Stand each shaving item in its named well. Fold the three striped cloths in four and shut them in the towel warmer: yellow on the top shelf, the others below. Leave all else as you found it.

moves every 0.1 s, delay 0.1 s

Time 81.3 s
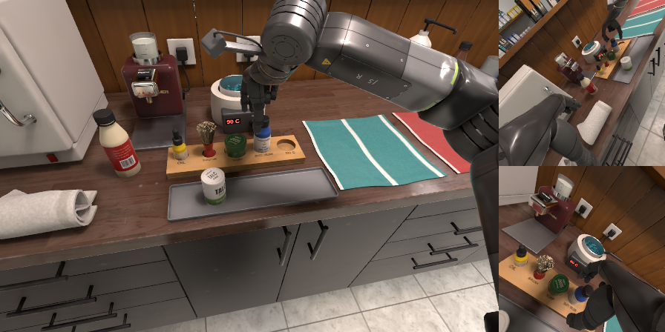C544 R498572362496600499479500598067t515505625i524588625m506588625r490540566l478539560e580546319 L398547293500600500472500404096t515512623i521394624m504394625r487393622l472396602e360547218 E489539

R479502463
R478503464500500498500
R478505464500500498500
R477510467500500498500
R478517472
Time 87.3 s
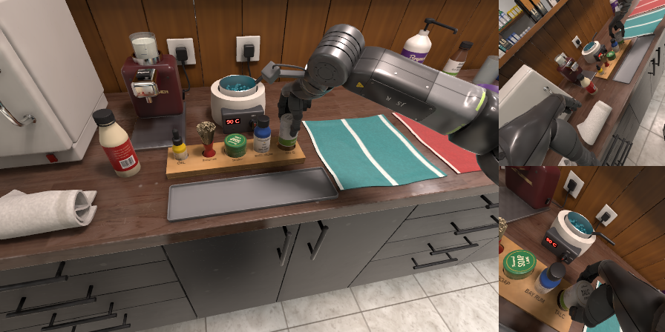C544 R522587377500600499479501598040t516517625i524572625m506573625r490542556l478542551e594553313 L398547293500600500472500404096t515512623i521394624m504394625r487393622l472396602e360547218 E489539

hold
R501499499
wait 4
R500500499500500501500
R500502499
R500503499
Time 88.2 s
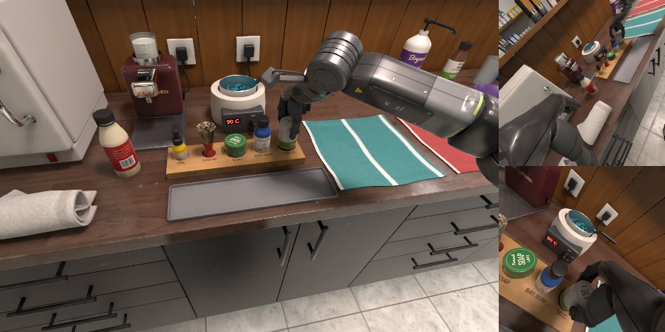C544 R522588377500600500479500598040t516517625i524572625m506573625r490542556l478542551e594554313 L398547293500600500472500404096t515512623i521394624m504394625r487393622l472396602e360547218 E489539

R500503500501500500500
R500504500
R501504499
R501504499
R501503499t500518497i500492499m499492498r500501500
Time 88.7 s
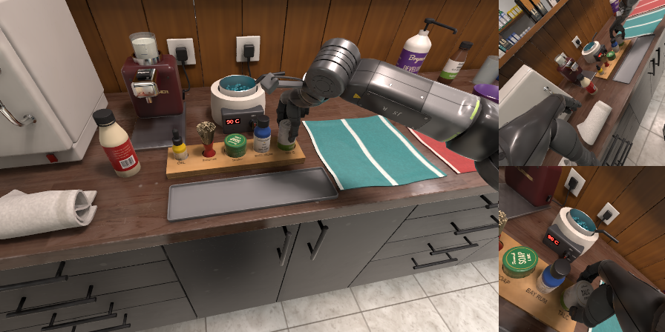C544 R521591377500600500479500598040t516517625i524572625m506573625r490542556l478542551e594555313 L398547293500600500472500404096t515512623i521394624m504394625r487393622l472396602e360547218 E489539

R501503499
R501503499
R501504499
R501503499
R501499499
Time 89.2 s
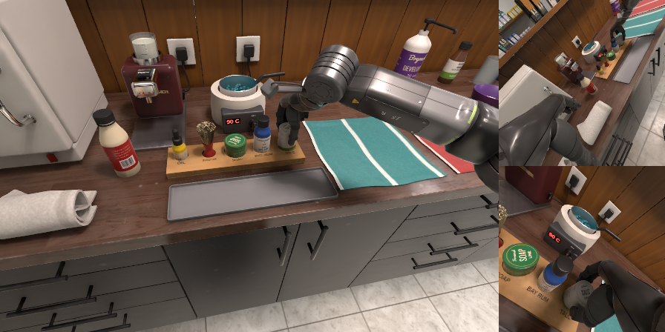C544 R521593377500600500479500598040t515517625i525572626m506573625r490543556l478542551e595556313 L398547293500600500472500404096t515512623i521394624m504394625r487393622l472396602e360547218 E489539

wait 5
Rt501516497
Rt501507499i499497499m500496499
Rt500499500i500501500m500501500
hold
Rt500499500i500502500m500502500
Rt500498500i500502500m500502500
Rt500496500i500504500m500504500
Rt500492500i500510500m500509500r500498503l501498504
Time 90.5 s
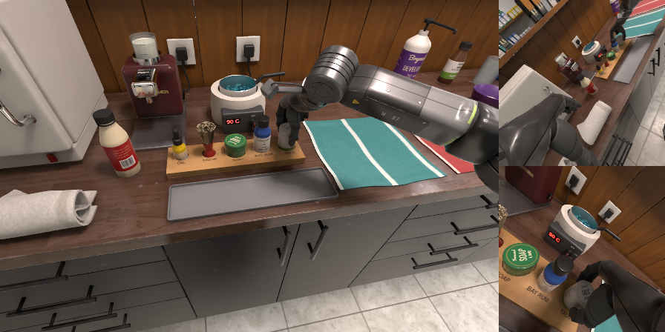C544 R522593377500600500479500598045t515515625i525574626m506575626r490543556l478542551e595556313 L398547293500600500472500404096t515512623i521394624m504394625r487393622l472396602e360547218 E489539

Ri499511500m500509500r500497504l500499503
Rt500496500i499507500r500499505l501498506
Rt500499500r500500503l500500503
Rm501501500r500500502l500500503
Rr500500502l500500502
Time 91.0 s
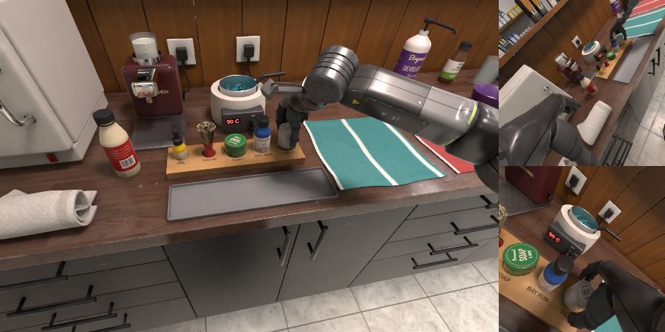C544 R522593377500600500479500598063t514507625i524585626m506585626r490541561l478540556e595556313 L398547293500600500472500404096t515512623i521394624m504394625r487393622l472396602e360547218 E489539

R500494499t501501500r500500502
R500486499r500500502
R501474499r500500502l501500501
R501465499r500500502
R506461498
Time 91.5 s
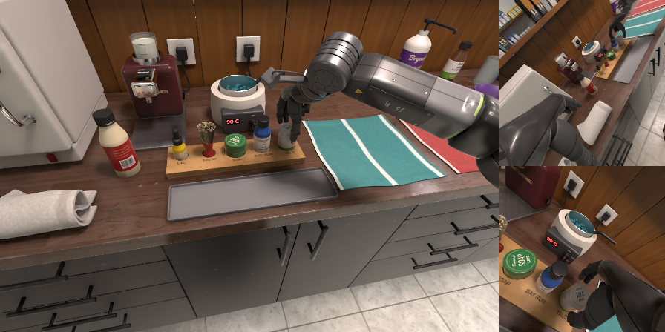C544 R522586377500600501479499598062t515508625i524585626m507586626r490541565l478540559e594554313 L398547293500600500472500404096t515512623i521394624m504394625r487393622l472396602e360547218 E489539

R512462497499500500500r500499501
R521466495
R526469493
R527472493
R523477494
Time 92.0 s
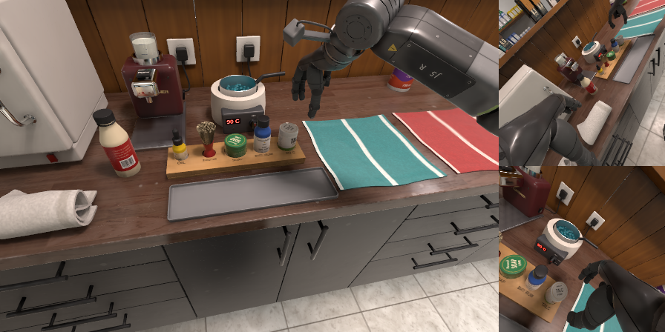C544 R530569375500600500479500598062t515508625i524585626m507586626r490540566l479540559e597548311 L398547293500600500472500404096t515512623i521394624m504394625r487393622l472396602e360547218 E489539

R518483496
R512488497
R507493498
R503496499
hold
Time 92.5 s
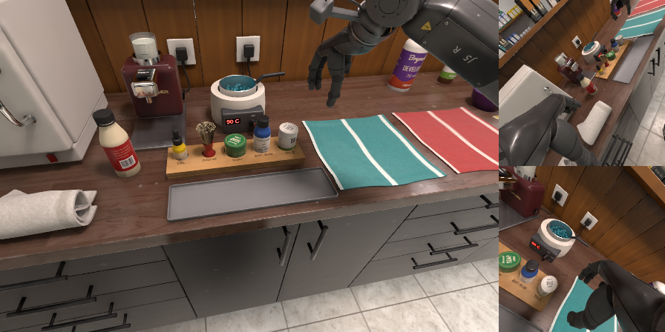C544 R536562374500600500479500598062t515508625i524585626m507586626r490540566l479540559e601545307 L398547293500600500472500404096t515512623i521394624m504394625r487393622l472396602e360547218 E489539

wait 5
R500500500
hold
hold
hold
hold
R500499498500501501500
R497500498499501503500
